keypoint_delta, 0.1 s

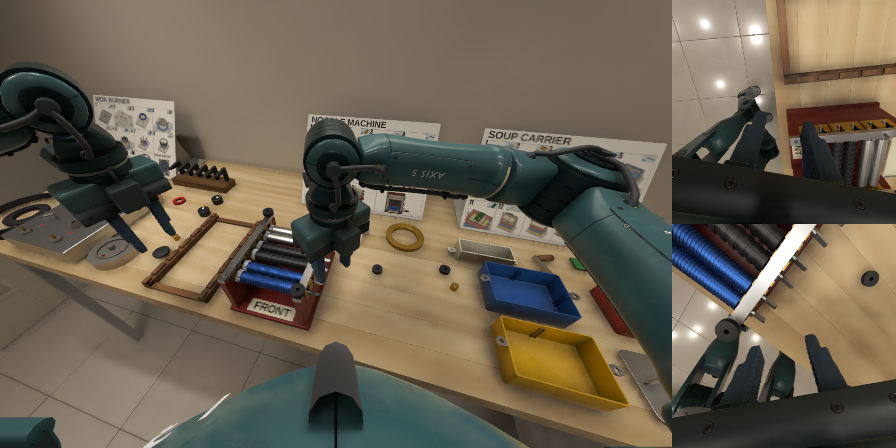R -5 319 242, 0 100 0, 79 0 62, 44. L -309 269 268, -1 100 0, 54 0 84, 36. Base. Head 0 42. Camera 493, 0 67 74, 100 0 0

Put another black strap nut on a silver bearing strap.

R549508517501501492499501508 L501500500501500504496500496 B500500500
